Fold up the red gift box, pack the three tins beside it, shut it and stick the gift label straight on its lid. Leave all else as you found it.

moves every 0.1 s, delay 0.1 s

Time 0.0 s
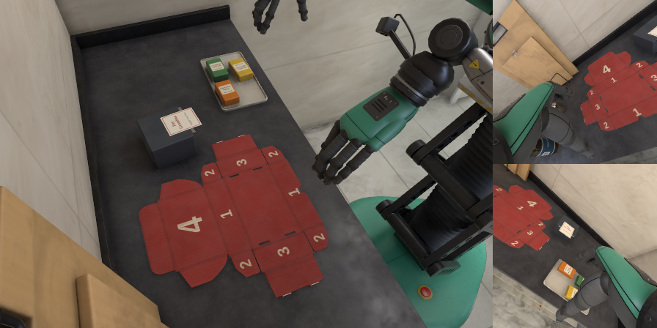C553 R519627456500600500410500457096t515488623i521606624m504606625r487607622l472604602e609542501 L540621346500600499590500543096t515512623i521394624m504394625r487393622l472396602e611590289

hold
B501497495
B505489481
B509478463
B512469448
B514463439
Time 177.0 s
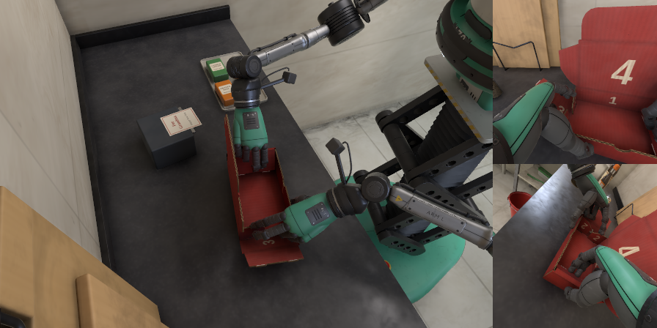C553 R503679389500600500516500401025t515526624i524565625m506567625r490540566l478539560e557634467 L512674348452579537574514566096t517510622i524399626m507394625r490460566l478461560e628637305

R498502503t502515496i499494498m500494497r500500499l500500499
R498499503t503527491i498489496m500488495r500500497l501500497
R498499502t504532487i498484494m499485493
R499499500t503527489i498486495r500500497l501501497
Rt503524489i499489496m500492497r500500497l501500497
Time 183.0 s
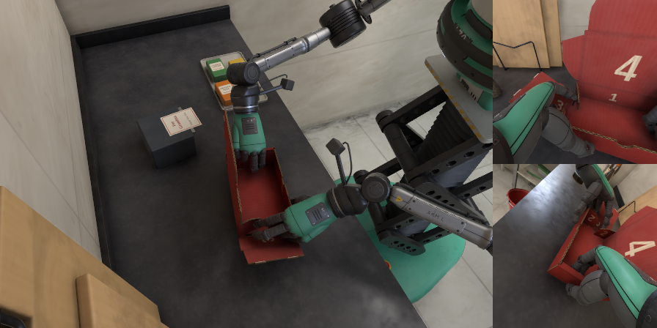C553 R502682389498600499516500401008t515533624i523555624m506556623r490543552l478542550e558634467 L512674348452579537574514566094t518509623i522406627m507394625r490460566l478461560e628637305

R498501499500500500500 Lt498503500i501489497
Lt499501500i501493498l501500500
Ri500497499m500499499 L498501500
Ri499496499
hold
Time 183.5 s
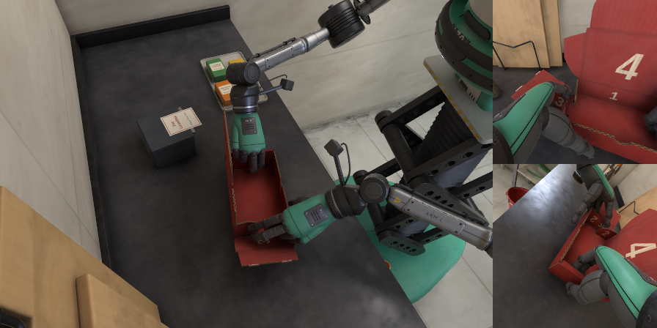C553 R501682389497600499516500401007t516535624i523556624m506556623r490543554l478542551e558634467 L511675348452579537574514566096t515512623i524394624m507394625r490460566l479461560e628637305

R500503500
R500504500500500498500m500499500
R502510502500500497500 Lr500500501
R504516504501501496500
R504518505 Lr500501501
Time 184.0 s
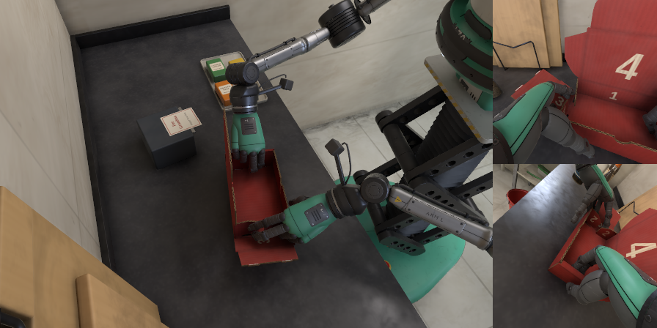C553 R502682389499600499516499401006t515535624i523556624m506556623r490543553l478542551e558634467 L511675348452579537574514566096t515512623i524394624m507394625r490460566l479461560e628637305

R504517504501500497500t501510497i500498499
R504517504 Lr500500499
hold
hold
R504517503504501497500 Ll500499500
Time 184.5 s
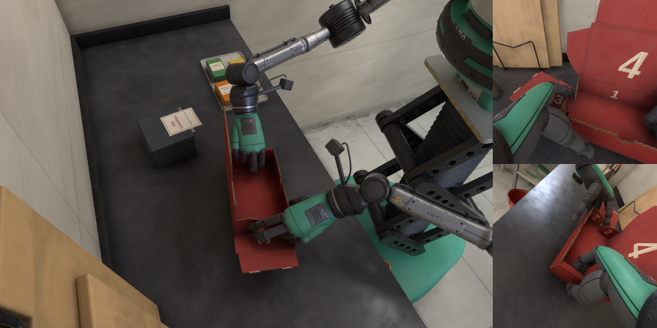C553 R502682389499600499516499401006t515535623i523556624m506556623r490543553l478542550e558634467 L511675348452580537574514566096t515512623i524394624m507394625r490460566l479461560e628637305

R504517502507501498500 L499500499500501499500
R504516502509500498500 L501495496501507497500
R504516502509500498500 L503489493501512495500
R503516501509501498500 L504484494500509497500l500501500
R503516502508501498500 L504481498499504500500
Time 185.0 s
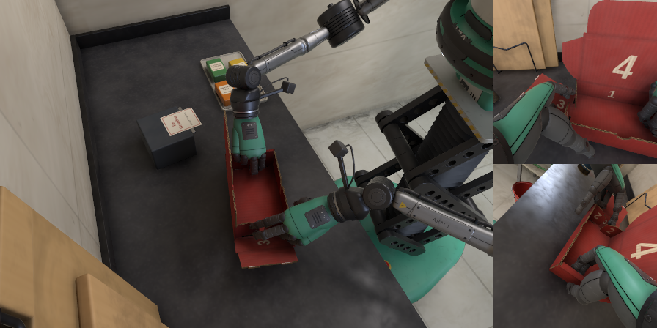C553 R502683389498599512516512402006t514535623i523555624m506556623r490543553l478542551e556632463 L513671346460581542581510557096t515512623i524394624m507394625r490460566l479461560e627629298

R503515503506500498500 L506483501498501502500
L507487502497500503500
L504493501498500503500
hold
L498500500
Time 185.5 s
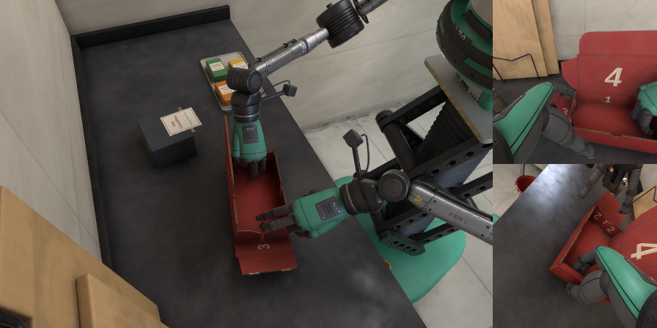C553 R502683389498599516516516403006t514534624i522555623m506556623r490543553l478542551e555631462 L516665346457581540581516556096t515512623i524394624m507394625r490460566l479461560e630627297

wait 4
L498501500
hold
L498501500
hold
hold
R503516505
hold
R502517505
R502518505
hold
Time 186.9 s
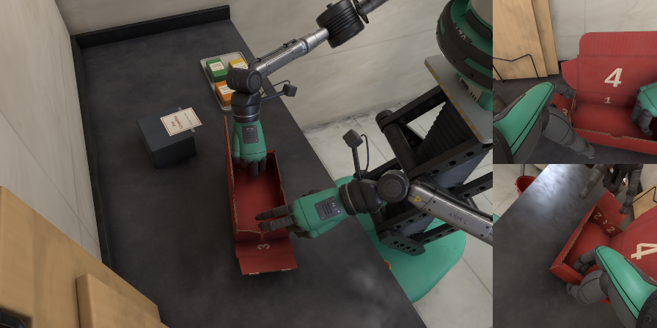C553 R502683388498599516516516403006t514534624i522554623m506556623r490543553l478542551e555631462 L516665346457581540581516556096t515512623i524394624m507394625r490460566l479461560e630627297

hold
R502518505
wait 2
L495510500498500503500
L491517501496500505500
L488517501
L486512499
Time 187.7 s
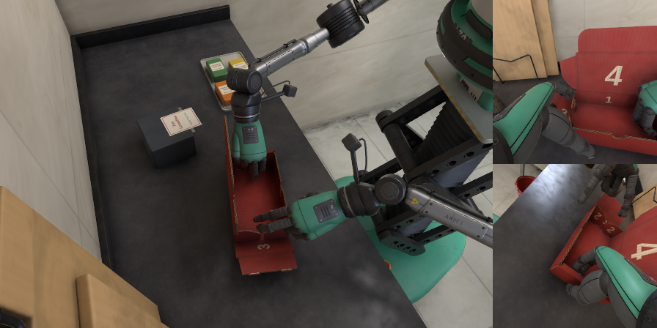C553 R502683388497599516516516403006t514533624i522554623m506555623r490543553l478542551e555631462 L514669347453580538581521555096t515512623i524394624m507394625r490460566l479461560e630632300

L486508498501500499500
L487505499502500498500
L490505499502500496500
L492506499503500496500
L494506499503500495500
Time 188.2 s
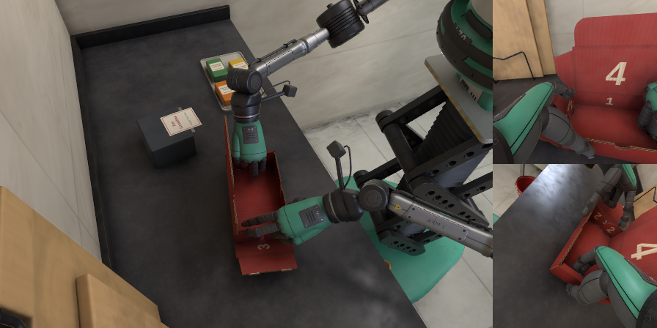C553 R502683388497599516516516403006t514533624i522554623m506555623r490543553l478542551e555631462 L508672346456581539581517556096t515512623i524394624m507394625r490460566l479461560e625633302

L496508499504500494500e492496497
R503517506502501494500 L497509499504500494500e493496497
R504516506502501491500 L497510499503500495500e494498499
R504516506502500489500 L498511499502500496500e496499500
R504516506502500488500 L498510500t500498501i496503501
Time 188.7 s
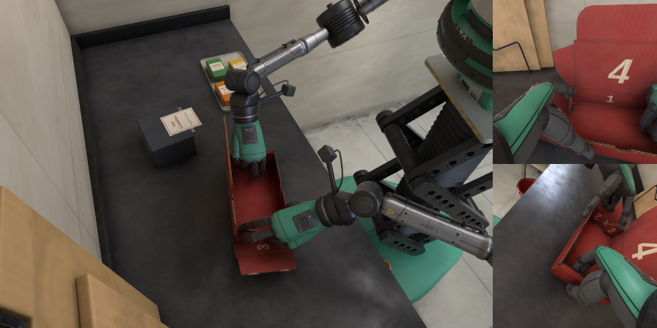C553 R503683388503598517517517403006t513533624i522554623m506555623r490543553l478542551e554629459 L507674346462581544582508556096t515514622i528391623m507394625r490460566l479461560e622631300

R504516506501501488500 Li495505502
R504516506501502488500 Li495506502
R504517506501501490500 L499509500501499496500t499497501i494507503
Li493508503
R503518507500502495500 Li493509503
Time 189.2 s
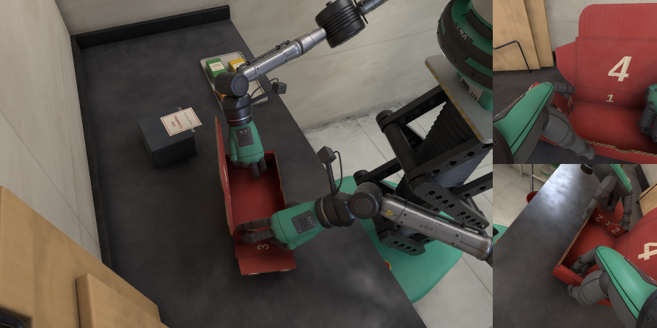C553 R504683388514597520520517403007t511532624i523555624m506554622r491543551l478542551e552625454 L508674346461581545582508557096t515514623i528390623m507394625r490460566l479461560e622632301

Lt500496501i492510503
Li492511503
Li491511503
Li491512504
Li490513504
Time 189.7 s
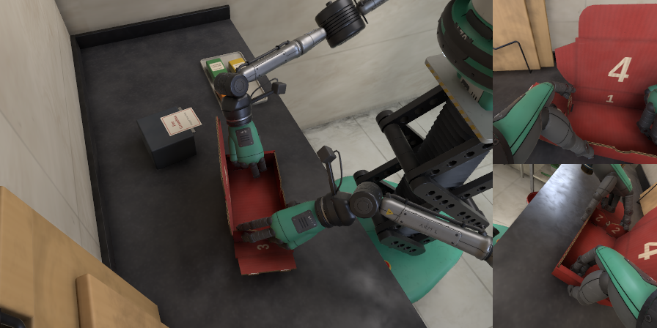C553 R504683388514597520520517403007t511532624i523555624m506554622r491543551l478542551e552625454 L507674346461581544582509556096t514513623i527390623m506394625r490460566l479461560e622632301

Li490514504
Lt501496502i490514504m500500501
Li490515504
R503517506 L499509499501500496500t502495502i490515504
R502514504500501497500 L500505499500500498500i490514504
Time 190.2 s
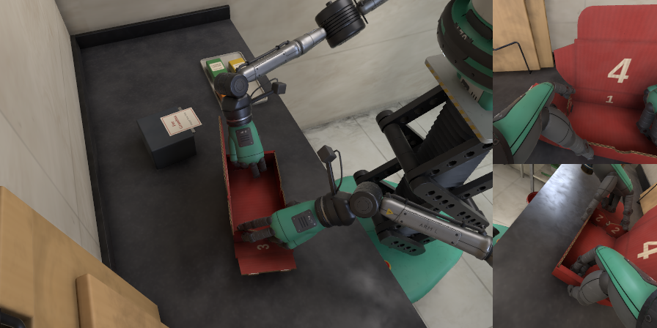C553 R504683388514597520520517403007t511532624i523555624m506554622r491543551l478542551e552625454 L507674346461581544582509556096t514514622i525393624m506394626r490460566l479461560e622632301

R501510501500501498500 L501499500498499499500
R500508501 L505489501t502494502i492512503
R501506501t504510498r499500502 L508481501i494507501m501501499
Rt501503499m500501500r500500501 L506485501501500499500t501499500i500499499
Rt499500500i500501500r500500499 L502495500t500503499i506490498
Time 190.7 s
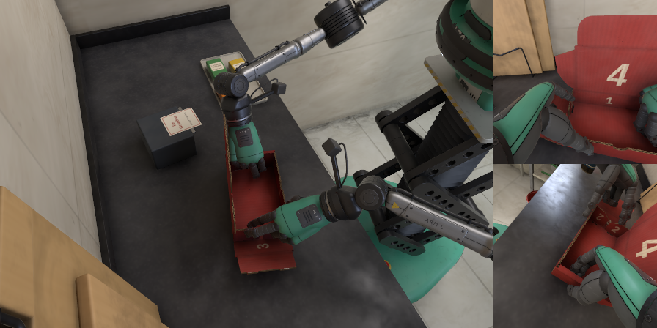C553 R504683388513597520519517403007t512532624i523554624m506554622r490543553l478542551e552626454 L510668346460581542582511556092t516508624i515407627m506394625r490460566l479461560e624629298

Rt500499500i500502500m500502500 Lt499504499i508488498m500499500
R501505502t500499500i500504501m500503501 L499500500i506491498
R501504502500500499500t500498499i500505501m500505501 Li504496499
Rt501495500i501511502m500510503r500498502l500499501
Rt503495500i501515502m501515504r500497510l501498505
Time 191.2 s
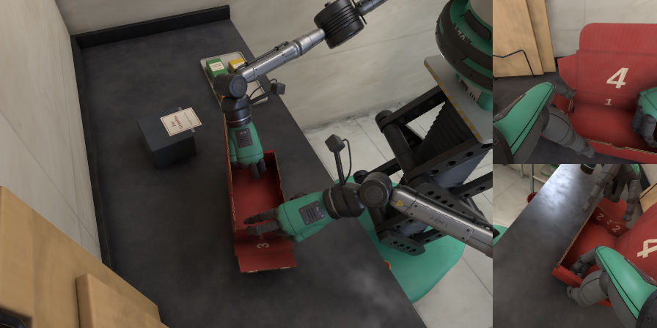C553 R504683388515597520520517403011t511529624i522555623m506555621r491543551l478542551e552626454 L510668346461581543582510556096t515512623i523395624m506393625r490460566l479461560e624629298

Rt503497501i502518503m501517505r499497511l500499504
R501506501i502516502m501517504r499499515l501498504
R501506502499501499500t501500500i501512502m500514504r499500512l501499504 L500501499t500498501i500503501m500503500
R500495505495503503500t501501500m500513504r499500509l501499504 L501498493497503498500t500493501i500508501m500509500
R500480506490504507500m500512504r500501508 L504494486493508496500t500489501i500511501m500512500
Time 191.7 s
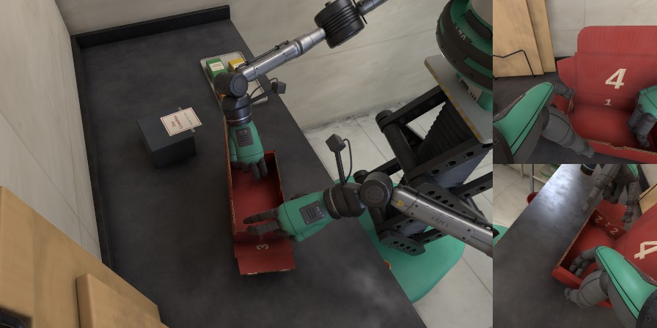C553 R504682388514597519519516403029t514525625i524570625m506567623r490540566l478539556e552626454 L510668346460581543582510556096t515512623i524395624m506394625r490460566l479461560e625629298

R500465506487505509500t501500500i500498500m500506502 L508489480490512495500t500487501i500512500m500512500
R502458504487505509500t501499500i500494499m500495499r501500500l500500501 L513486476488515494500i500511500m500512500
R503464499492503505500i500493500m500492499r500498496 L513485473487517493500i500511500m500512500
R503475493497502502500t500499500i500496500m500493499 L511487473487518493500t500497498i500512500m500512500
R502488488500504500500m500496499r500500498 L508494471490519494500t500492499i500511500m500512500
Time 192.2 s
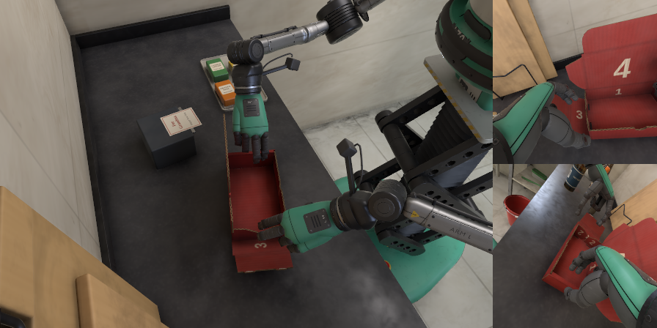C553 R504665389501600500511499401032t515525625i524570626m506572626r490540569l478539560e556632469 L516662334479593532594510531067t515497625i524415626m506415625r490460566l479461560e625608287

R503499485500507499500r500500498 L506499469493521495500t500490500i500512500m500512500
R504505481500511500500 L504501468495522496500t500489500i500512500m500512500
R505509478500512500500r500500498 L503502469495522497500t500489500i500508500m500510500
R503514479500508500500r500501499 L502503470496522497500t500489500i500506500m500505500
R501520482r500501499 L501503471496521497500t500490500m500503500
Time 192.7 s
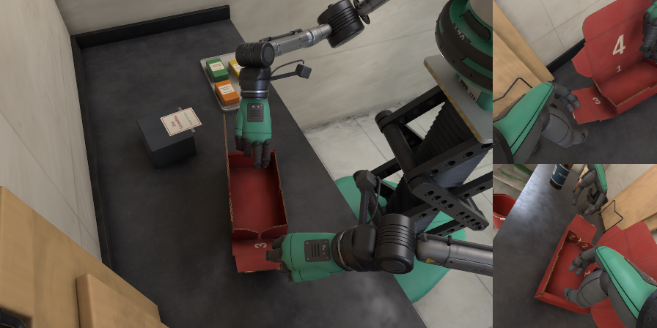C553 R506666379502600500495500400030t515524625i524570626m506569625r490539567l478539560e558634464 L519662317498597524600504493035t515482624i524432626m506433625r490460566l479461560e625601285

R500523484 L500507476497518498500t500499500i500503500m500502500
R499523486 L500513481497514498500t500496499i499505499m500505499r500500499l500499499
R499519488 L500516488498508499500t500496500i500501500m500501500r500500501l501500500
R500514491 L499515493t500495499i500501499m500501499r500499500
R500508495 L500511498500501500500t500499500i500498500m500498500r500500501l500500501
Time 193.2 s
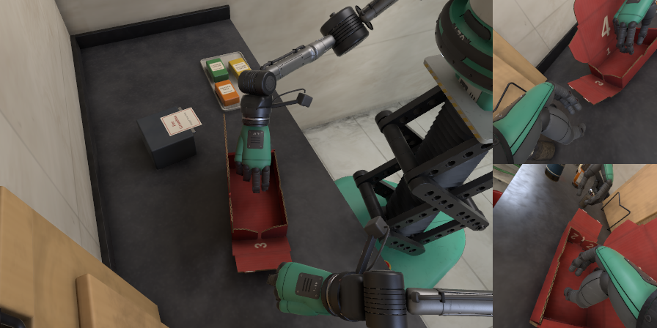C553 R505677372502600500494500400030t515524625i524570626m506569625r490540566l478539560e559634457 L519667306507598520595500469022t515473624i524436625m506436625r490460566l479461559e621607287

L500504500t500499500
hold
hold
hold
hold
R501499502 L501499500
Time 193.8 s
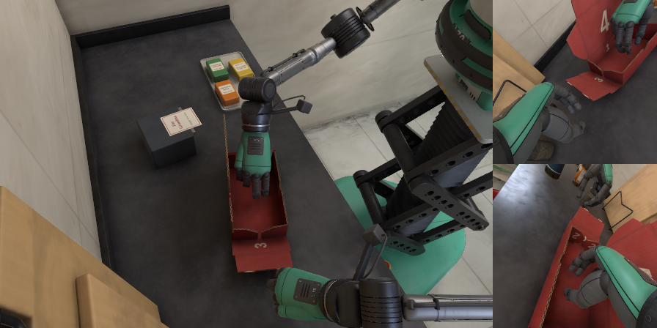C553 R505678371501600500494500400030t515524625i524570626m506569625r490540566l478539560e559635457 L519669306507598520595500468022t515472624i523435625m506435625r490460566l478461560e621608288

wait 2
R501500500
hold
R500500500500501500500 L499500501
R497506500500502501500 L490504504500501500500
R493513499500502501500 L480509508500502500500
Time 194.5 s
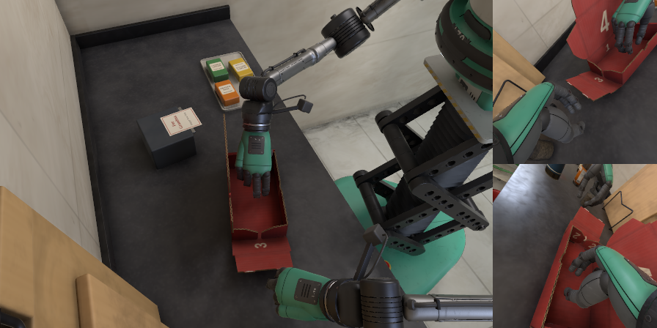C553 R506678371501600500493500400030t515524625i524570626m506569625r490540566l478539560e559635457 L519669306507598520595500468022t515472624i523435625m506435625r490460566l478461560e619609288

R494517499500501499500 L483512510
R496516500500501497500 L492510510
R498511501501500494500 L498504510
R500511501502500492500 L499498511
R499511501502500490500e493490491 L498492514
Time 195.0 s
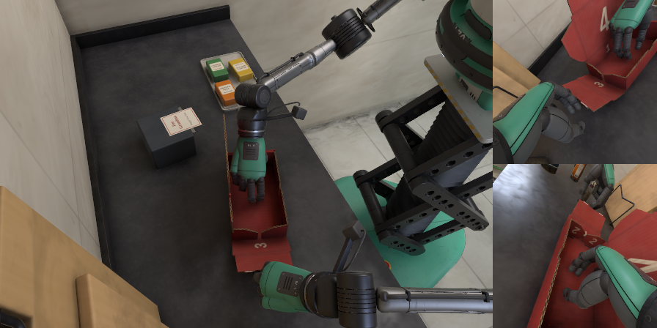C553 R503683370506600500492500400031t516523625i524569626m506569625r490540566l478539560e558632453 L513672311507598519594500467021t516472624i523436625m506435625r490460566l478461560e615613291

R499510502501500490500t498503500i500501500e492488491 L498488517
R500510503501500493500m500502502e496492494 L498486521i502497501
R501510503m500503503e499498497 L499487522i502496501
Rt498505499m500503503 L498492514i502497501
R501510503501500498500t498505499m501504503
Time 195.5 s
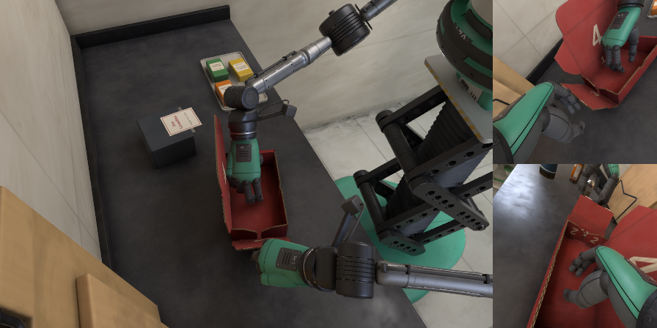C553 R503683370516599500492502400032t515522625i524569626m506568624r490540566l478539560e555628450 L513666320507598520594500467022t515472624i524434625m506435625r490460566l478461560e614612290

Rt499505499
Rm501505504 L499500499i499500500
hold
Rm500506504 Li499501499
Rt500499500m500507505l501501500
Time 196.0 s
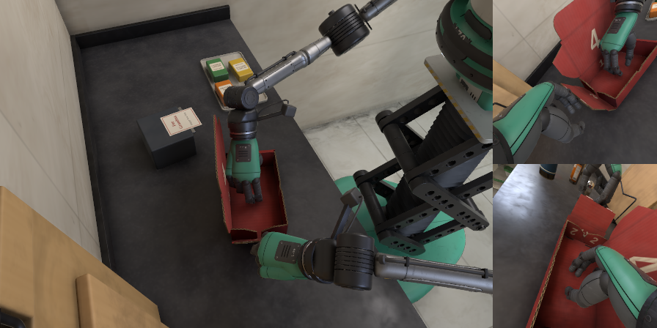C553 R503683370515599500492501400026t514527624i524569626m507567624r490540566l478539560e555628450 L513665320507598520594500467022t515472624i524434626m506435625r490460566l478461560e614612290

Rt501498500m500508505 L498501499i500501500
Rt501497501
Rm500509505
Rt500499500m500510505l500499500
hold
Rm501511505 L499498504
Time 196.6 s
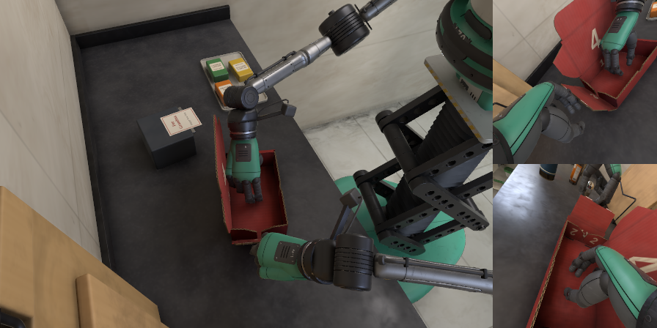C553 R503683370516599500492501400029t515525624i524569626m506567624r490540566l479539560e555628450 L512665320507598520594500467022t515472624i524435625m506435625r490460566l478461560e614612290

L497494512
Rm501512505 L496491517
Rm501513505 L496490519i500499500
L497491518
Rm500514505 L498494517
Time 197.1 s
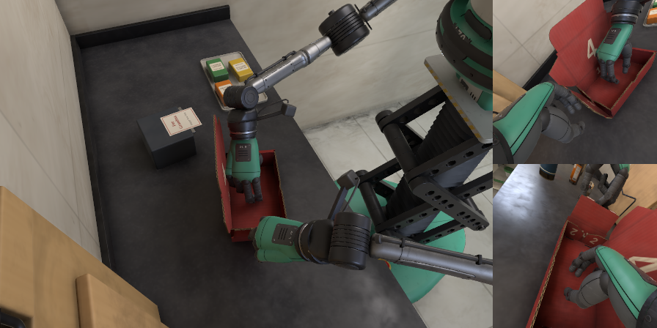C553 R503683370516599500492501400029t515524624i524569626m506567624r490540566l479539560e555628451 L511661328507598519594500467022t515472624i524435625m506435625r490460566l478461560e612612291

Rl500501500 L498497515500501500500
Rm500514505 L497498514499503500500
Rm500515505 L497500513498507501500
L496501513497513502500
R502511503502500500500l500499500 L496502511497517502500e487502505
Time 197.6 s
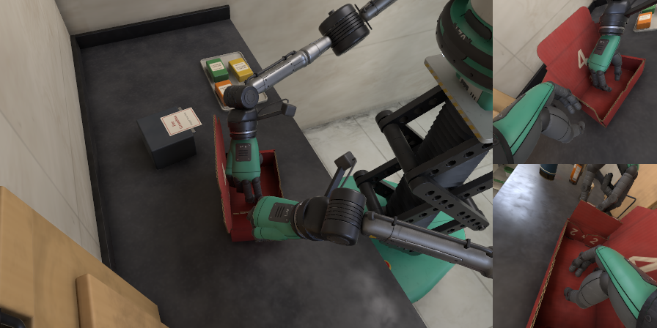C553 R503683370516599500492501400029t515524624i524569626m506568624r490540566l479540560e555628451 L511660336507599516590501457022t515472624i524435625m506435625r490460566l478461560e608614293

R503511503501500505500m501515506 L496503510497519501500
R503511503501500509500m501516506 L496506509497521502500
R503511503501500510500 L496510509496526503500
R503511502501500508500 L495514508495530504500
L494517508495532505500
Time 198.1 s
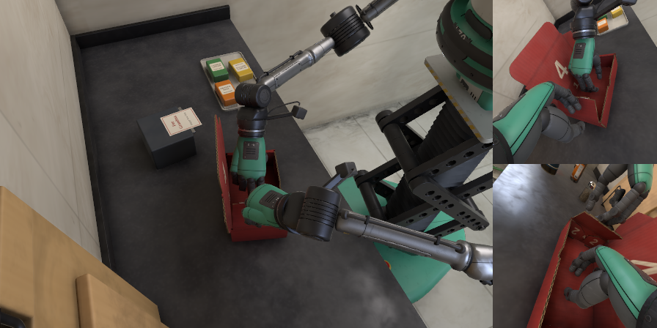C553 R503683371500600498491498400029t515525624i524569626m507569626r490540566l478539560e558634457 L509663340507600506564500423021t515472624i523436625m506435625r490460566l478461560e599617298

R501511501m500515504 L494518507496533506500
L494518505498533505500i501496501
Rt500499501 L494519502498530504500
Rt500498501m500515503 L495520501499523502500
L497522500499514500500m500498501
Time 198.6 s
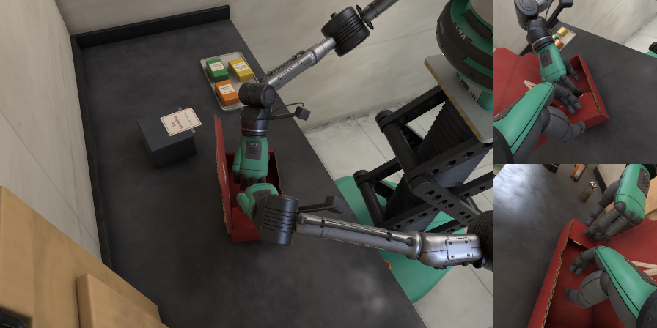C553 R504683371499600498492498400029t515526624i524569626m506570626r490540566l478539560e558634458 L506671343500600500514500401022t515473624i524433626m506437623r490460566l478461560e588620307

Rm500514503 L498524499i500501500m500497502
L499522497t500499500i499506500m500497502
Rm501511503 L499513496500500500500m500499501
Rt501497501 L499504495t500493499i499502499m500502499r500500499l501500499
Rt501497500m500509502 L499500494t501480494i499506497m500508497r500500497l501500498
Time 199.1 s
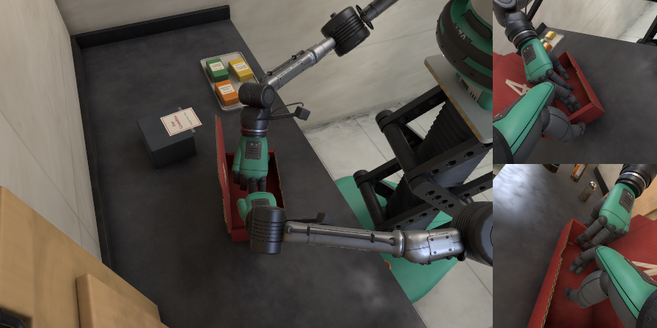C553 R504683371499600499492498400031t515525625i524569626m506573626r490540566l478539560e558634457 L506678343500600501508501400022t515472624i524436626m506434625r490460566l479461560e586622310

L499499495t503470488i498513495m499514494l501500497
Rm500508502 Lt503470487i498517494m499514494r500500497
Rm500507502 Li498517494m499514494r500500497l501500497
Lm500514494r500500497
Rt500501500i500498499m500501500 Lr500500497l500500498
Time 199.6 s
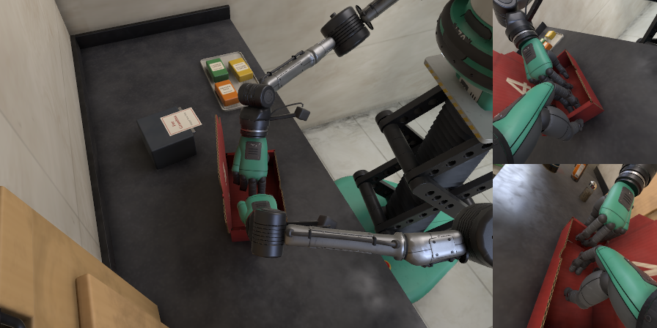C553 R503683371499600499492499400032t515524624i524569626m506572626r490540566l478539560e558634457 L506678341500600500509500400012t515466623i524439624m506439624r490460561l479461556e586622309

Rt501506499i500496499m500496499r500500498l501501498 Lt503471488i497516495m499513495r500500497l500500498
Rt501511498i499494499m500493498r500500497
Rt501516497i499493499m500491498r500500497l501500497 Lt504474488r500499497l500499498
Rt501514497i499496499r500500497l501500497 L498500502499500498500t503478491i499509496m500507497l500499498
Rt501511498i500500499m500498500r500500497 L498504501499500494500t503482494i499506498m500504499
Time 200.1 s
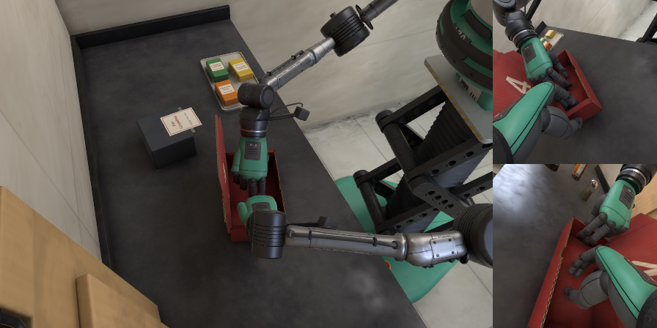C553 R503683371500600500492500400019t515528623i523562624m506564624r490540563l479539556e558634457 L506678341501600499509499400004t515463623i523444624m505444623r490460558l479460553e586621310

Rt500495502i501508502m500505502r500500502l500500503 L499507501498501491500t502485495i500505498m500503499r499499499l500499499
Rt500491502i501509502r500501504l500500503 L500510501497501490500t502487496i500503499m500502500l500499499
Rt500489503i501509503m500506502 L500510501498500493500t502489496m500501500r500499499
Rt500489502i501508501m500505501r500500502l500500502 L501509501t501491497i499503499r500498499l500499499
R499501500t500488502i501508501m500505501 L499501500500500500500
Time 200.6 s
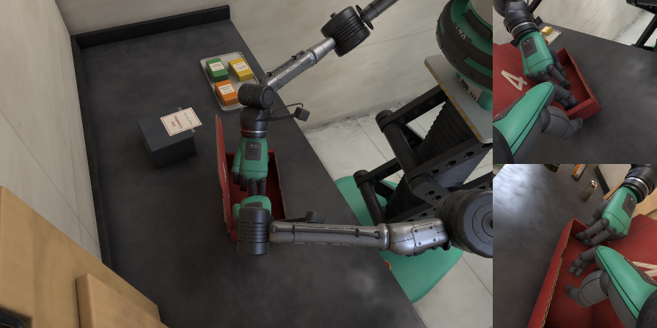C553 R504683370500600499492499400022t515530623i523566625m506568625r490541566l479539559e558634457 L506679341512599497509496400005t515463623i523443624m506443623r490458556l478459551e580620314

Rt500487502i501508501m500504501
R499502500500500500500t500489502 Lt501490497i500504499m500503499
Rt500493501i500498500m500500501 L500501500500500500500
Rt500495501i499496500m500499500
R500504502t500497500m500498499 L501503500
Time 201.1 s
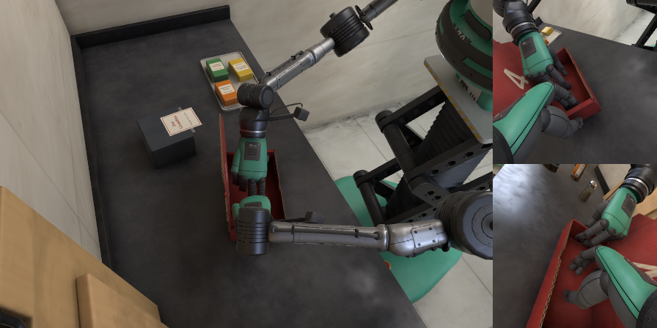C553 R503682370500600500492500400037t515519625i524571626m506571626r490540566l479539560e558633457 L506678341511599497508496400005t515463623i524443625m506442624r490457556l478458551e581620314

R501509503t500499500m500498499 L502507501499500498500t500492498
R501513504 L503511501499500496500
R501514504t500501500 L503514501498500493500m500502500
Rt500501500 L502514501498500492500t502491497i499502499
R500514503t500501500 L502516500i499502499
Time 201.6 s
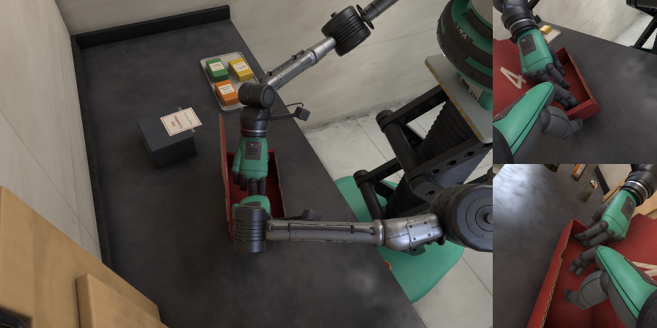C553 R504683371499600500492500400034t515521625i523570626m506569625r490540566l479539560e558633457 L506679341516599495508494401006t513465624i523444624m506444624r490457554l478458550e577619317

Ri501499499 L502517499m500501499
Rt501502500 L502518498
Ri501498499 L503519498
L503519498
Rt502501501 Li500501500
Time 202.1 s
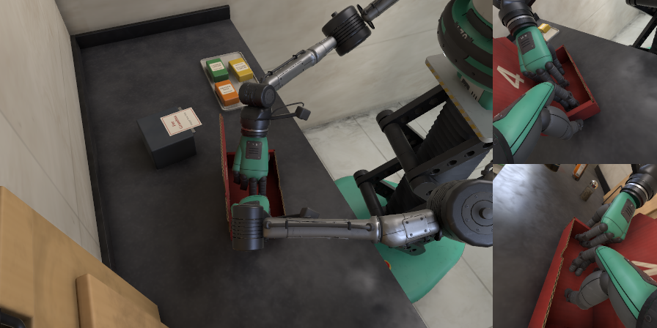C553 R504683371499600500492500400031t514523624i524569625m506569625r490540566l479539560e558634457 L506680342515599494508493401006t514466624i523445623m506444623r490457553l478458550e577619317

Ri499500501
Rt502502501
L503517498501499497500t502486496i500502500m500501500
Rt503502500i500501500 L502512499502500502500t502484495i499503499m500502499
Rt503502500 L502507499503500506500t502483495
L502504500504500509500m500502499
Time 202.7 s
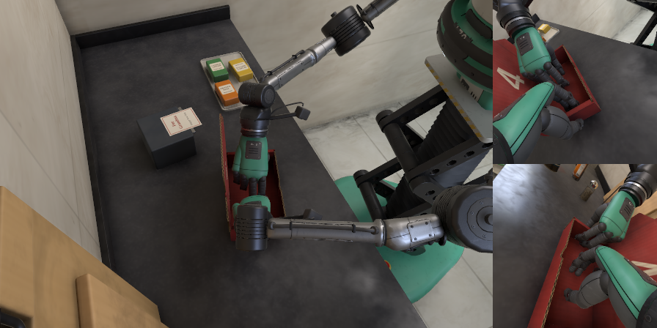C553 R503683371500600500492500400031t515523624i524568625m506569625r490540566l479539560e558634457 L506680342509599495508495400005t515465624i523445624m506445623r490457555l478458551e581621314

R501511501t502503500 L502502500505500509500i500504499
R502500502499501500500t502504500 L501502501504500506500t502485495i500505498m500503499
R503485503i500502500 Lt502486495m500504498
R506464504499501500500
R510454506t499496500i500503500m500503500 L502502501
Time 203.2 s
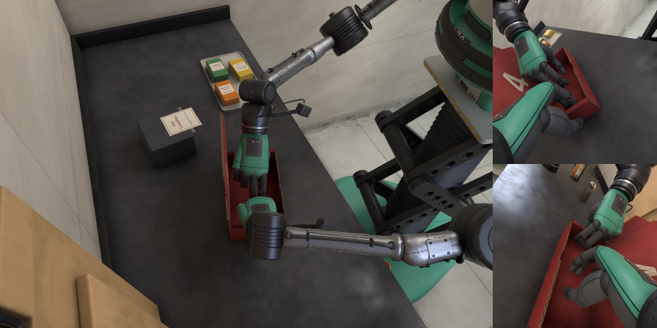C553 R505676372500600500491500400029t517526624i524570625m506569625r490540566l479539560e558634460 L506680342500600500508500400005t515463623i524444624m506443624r490457556l478458551e586623310

R514465508t498490500i500508500m500509500 L506502501500499500500
R516480512500501500500t498485500i500513500m500514500 L511502501500498500500
R519485519500506499500t499486500i500512500m500513500 L517502502500497500500
R519484527500511499500 L522502502500496500500
R515484534500515500500 L525502503500495499500
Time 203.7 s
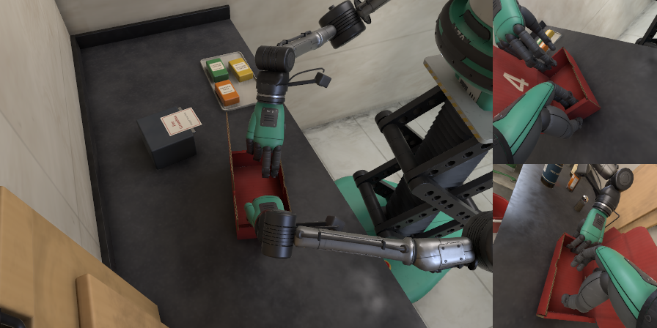C553 R513662380500600500482499402060t515510625i524584625m506585625r490540566l479539560e560636472 L512680342499600500513500401005t515463623i524443624m506443624r490457556l478458551e593624306

R508487538500517500500 L525502503500495499500
R502490540500517499500 L520502502t502488496i498507497m500506497e519496487
R497492541501516499500 L514502501500498500500t501492497i499505498m500504498
R494493541501515500500 L508501501t500498499i500502499m500501499
R491495541501515500500 Lt500501500i501500500m500499500
